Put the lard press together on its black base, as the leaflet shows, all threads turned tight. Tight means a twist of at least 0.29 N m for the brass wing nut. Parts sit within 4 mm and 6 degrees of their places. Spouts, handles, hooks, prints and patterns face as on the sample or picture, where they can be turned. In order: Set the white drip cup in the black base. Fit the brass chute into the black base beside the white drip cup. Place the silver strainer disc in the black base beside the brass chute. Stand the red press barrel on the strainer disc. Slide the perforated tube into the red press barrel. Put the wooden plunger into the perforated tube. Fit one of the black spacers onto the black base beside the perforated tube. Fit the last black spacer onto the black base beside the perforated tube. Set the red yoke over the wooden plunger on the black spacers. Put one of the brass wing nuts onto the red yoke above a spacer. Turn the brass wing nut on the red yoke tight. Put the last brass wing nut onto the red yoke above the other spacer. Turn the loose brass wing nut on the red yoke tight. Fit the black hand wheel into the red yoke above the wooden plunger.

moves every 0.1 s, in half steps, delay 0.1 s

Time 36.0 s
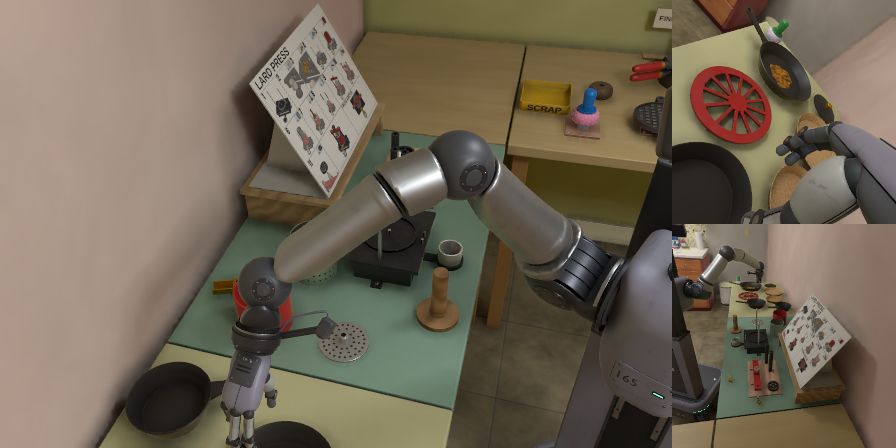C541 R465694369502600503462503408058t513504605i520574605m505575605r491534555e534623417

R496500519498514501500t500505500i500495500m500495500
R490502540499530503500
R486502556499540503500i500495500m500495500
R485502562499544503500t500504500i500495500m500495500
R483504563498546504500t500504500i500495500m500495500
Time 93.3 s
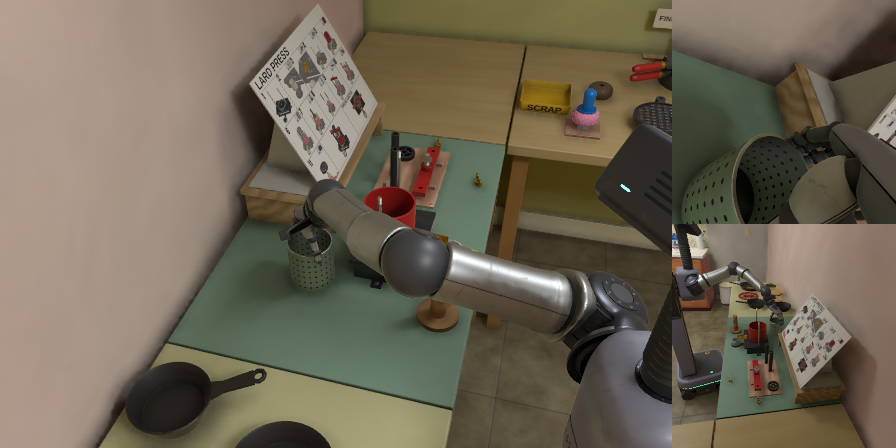C541 R475715484500600500460500592081t513486602i518591603m503588605r490586602e519650400

Rt500516503i500492503m500494501
Rt500527504i500486504m500492501r500496501
Rt500526503i499485503m500490501r500495501
R500488500m500488501r500494501
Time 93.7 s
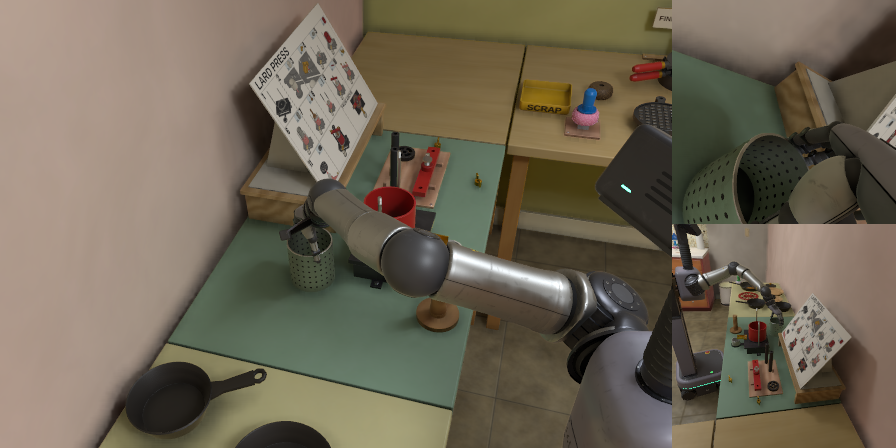C541 R475715484499600500460500592081t513490603i518590604m503589605r489586602e519650400

R502466499
R503434501t498523503m501488501
R507402503502498499500r501494501
R515384509502496499500
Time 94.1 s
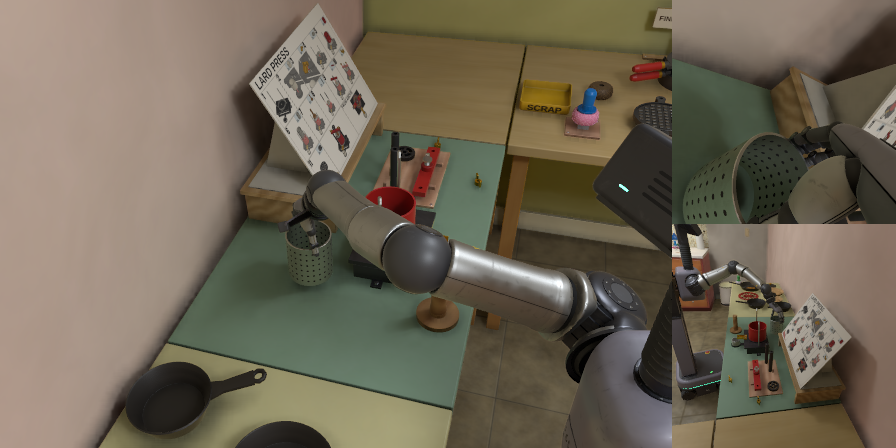C541 R475706485500600500460500592081t514489603i517589604m503589605r489585602e521646400

R523380518500494500500t496524503
R535386530500492500500
R549394540500488500500e536448534
R565408547500484500500e542448540
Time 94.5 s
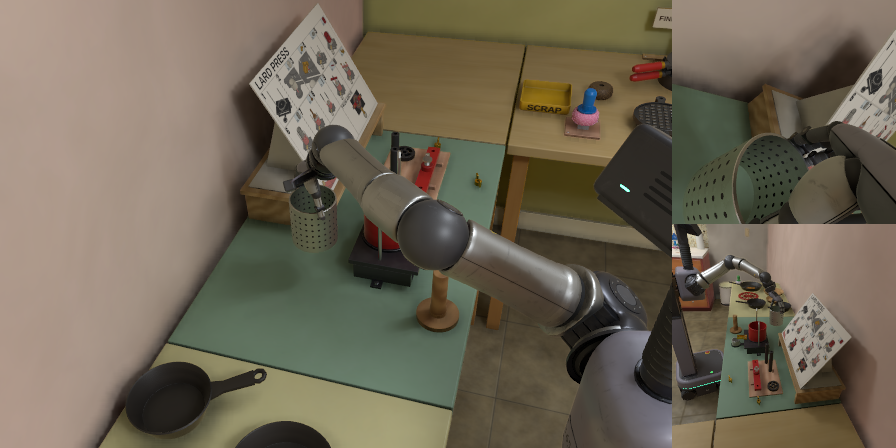C541 R480687490500600500456500590081t513489603i517589604m503589605r489585602e526637403

R580424551501480502500
R595444549501478502500
R605460543500476500500
R613474533500474500500
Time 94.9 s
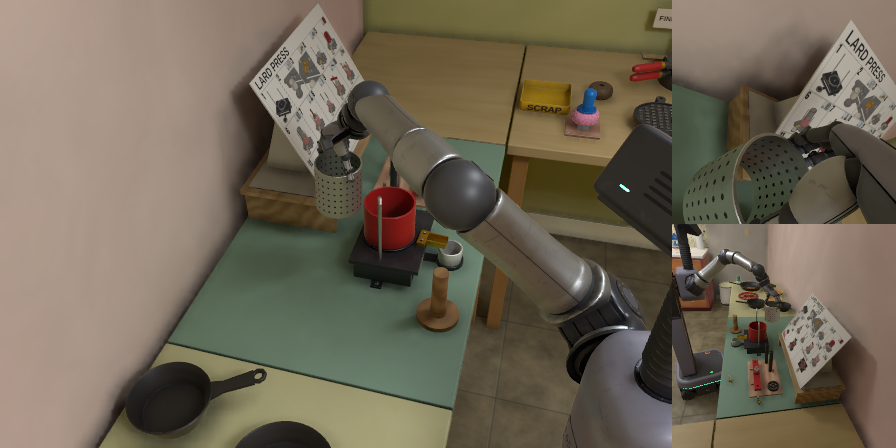C541 R495676499499600500444500583081t512489603i517589604m503589605r489585602e537626411

R615486522500474500500e578446529
R604502510500478500500
R577520501500484500500
R546526497
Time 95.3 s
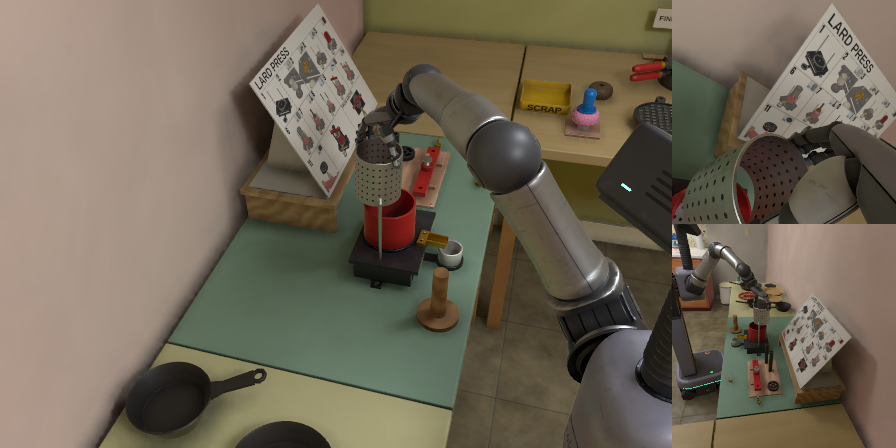C541 R514676502499600500433500574081t512489603i517589604m503589605r489585602e549618416

R518516495502496499500
R505504497
hold
Rt497523503r501494501
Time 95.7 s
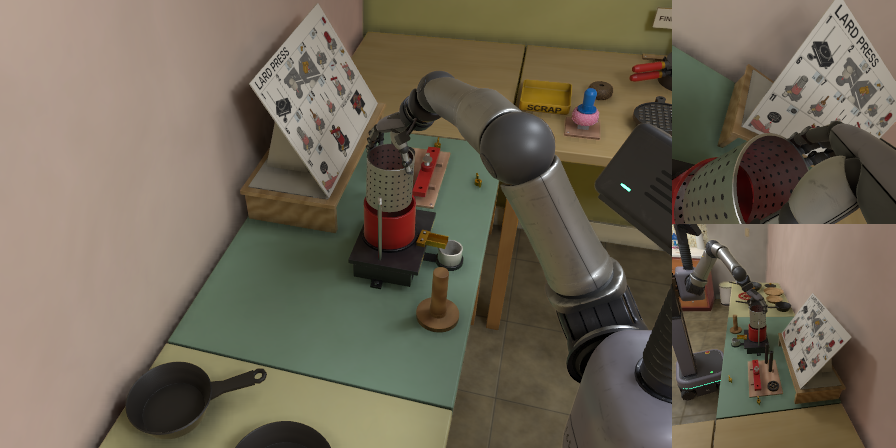C541 R516679502499600500432499573081t512489603i517589604m503589605r489585602e551617416

hold
R501500497499500498500
R501506497500500496500
R499514498498500494500
R499520498
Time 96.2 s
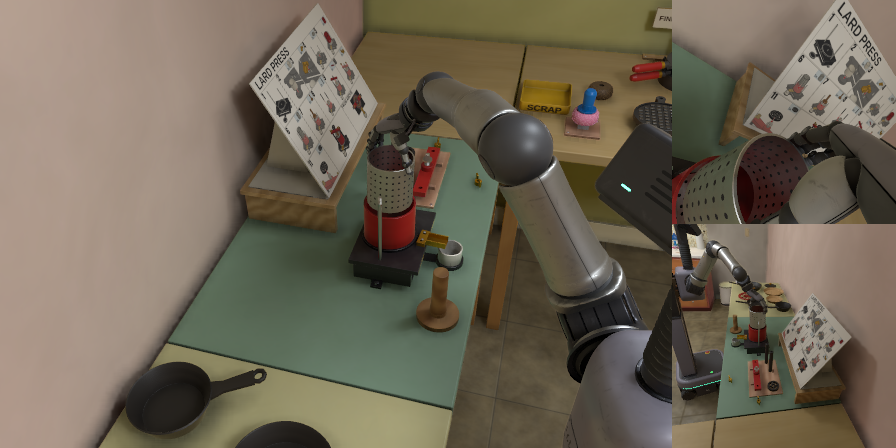C541 R516680502502600500432501573081t512489603i517589604m503589605r489585602e550618416

R499536498
R501558497
R501576497
R501584497e502512534
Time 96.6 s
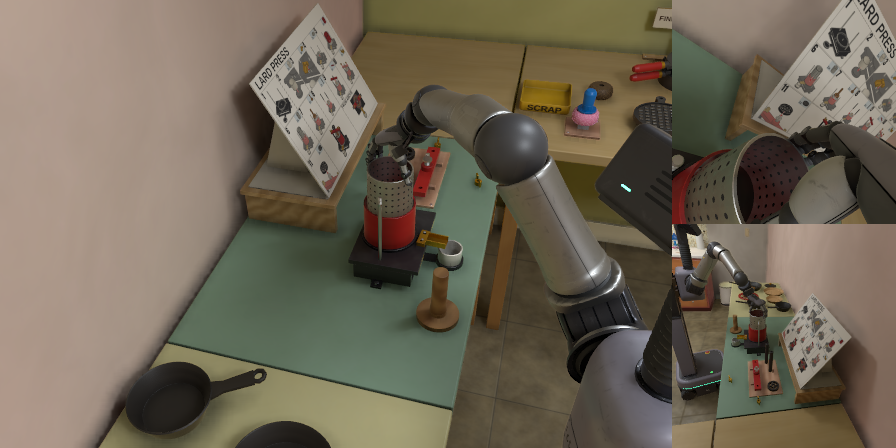C541 R516690502502600499432502573081t512489603i517589604m503589605r489585602e550619420

R501576497e502514534
R501558497e504512528
R501534497e504508521
R501514497e502504511
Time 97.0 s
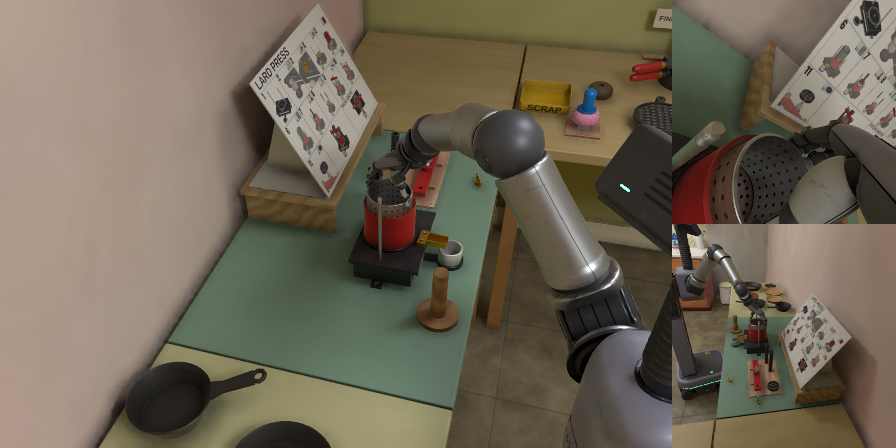C541 R516701502503600499432502573081t512489603i517589604m503589605r489585602e551621424

Re500502504
hold
Rt498522503r501493501
hold
Rt499511503i500493502m500494501r501497501
Rt499500500i500500501m500500501r499500500
Rt500499500i500502499m500502500r500502500
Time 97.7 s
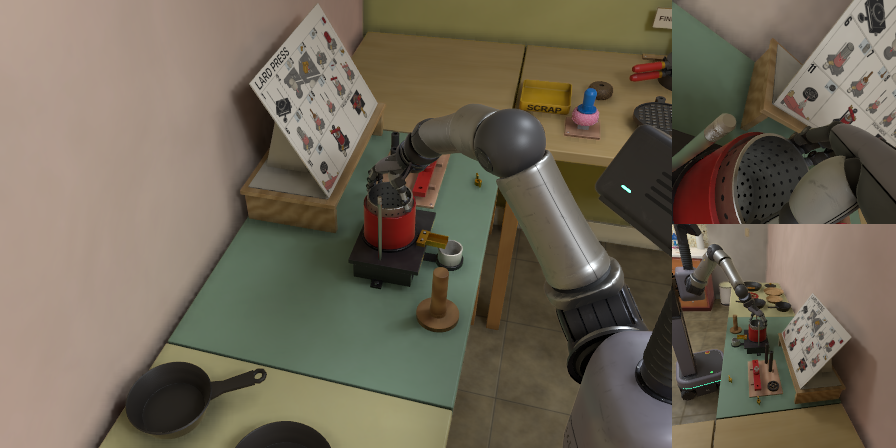C541 R516702502502600499432502573081t512487602i518589604m503588605r490585602e551621425

Rt500499500i500503498m500504499r500504500
Rt501499499i500503497m500505497r500505500
Rt501496498i500511493m500508495r500510496
Rt501494497i500511493m500505497
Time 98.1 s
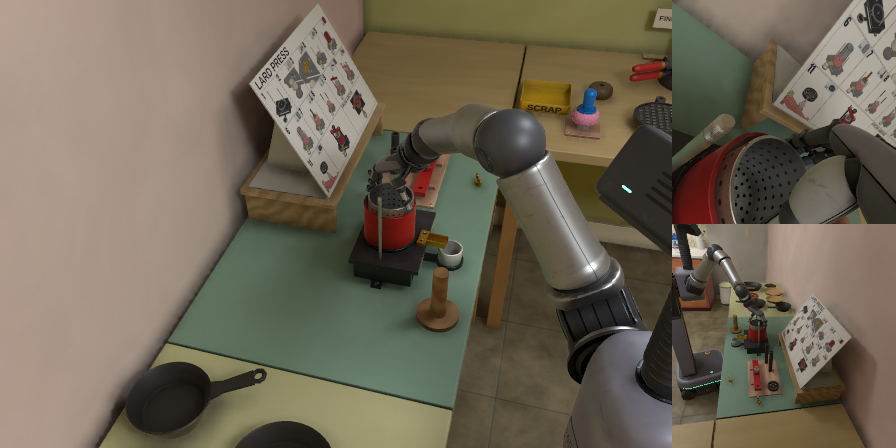C541 R516702502502600499432502573081t512483600i518592603m503593604r489590602e551621425

Rt501497497i500505497m500503498
Rt501500499i500498501
hold
Rt500502501i500497502
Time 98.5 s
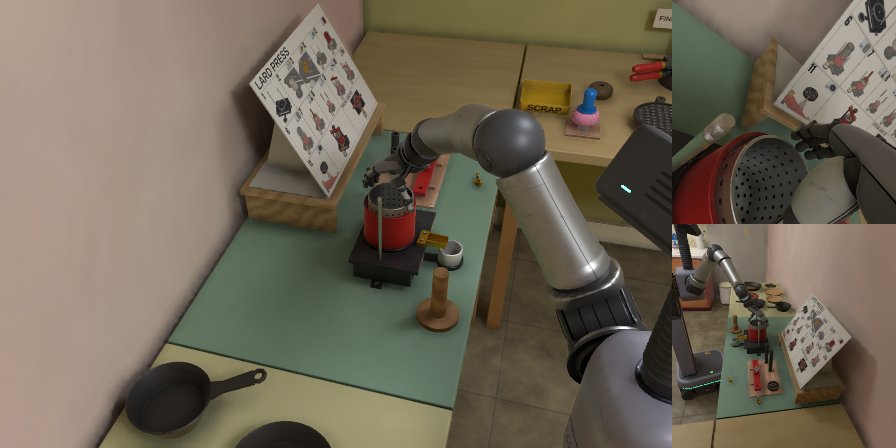C541 R516702502502600499432502573081t513480598i518598599m503597601r489597598e551621425

hold
R501486497
R501462497
R501430497
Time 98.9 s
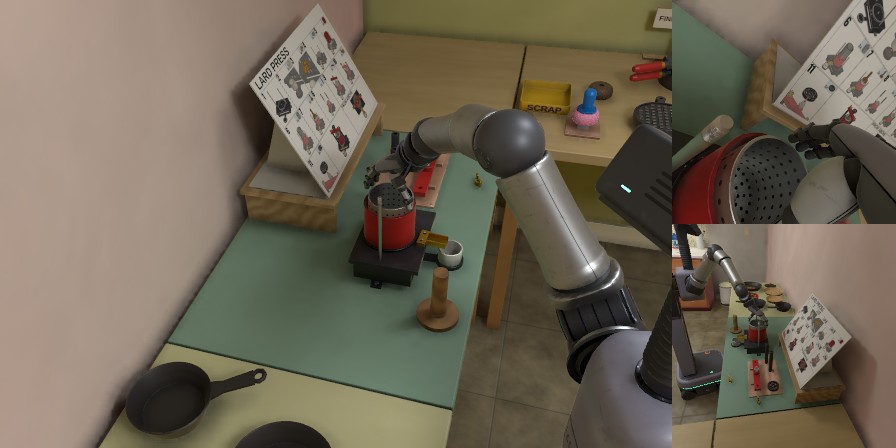C541 R516700502502600499432502573081t513482599i518596600m503597601r489597598e551620424

R501400497
R501392497
R502402499e493494471
R502430499e494496483
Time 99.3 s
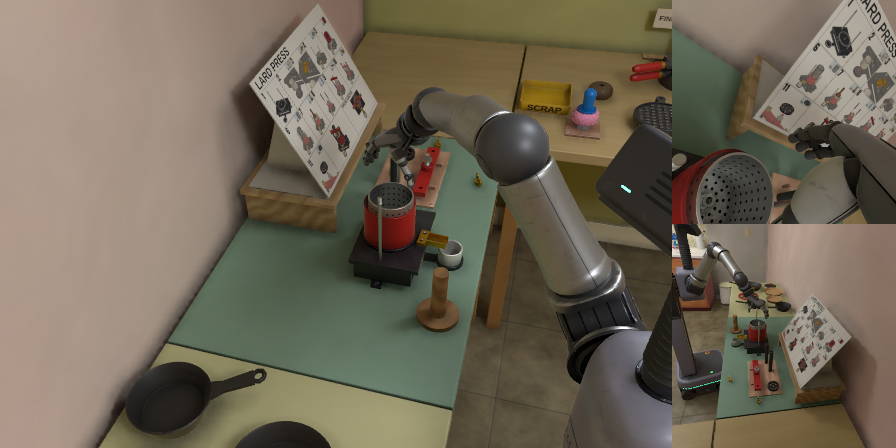C541 R516683502502600500432502573081t513482599i518596600m503597601r489597598e550618417

hold
R499486498
hold
hold
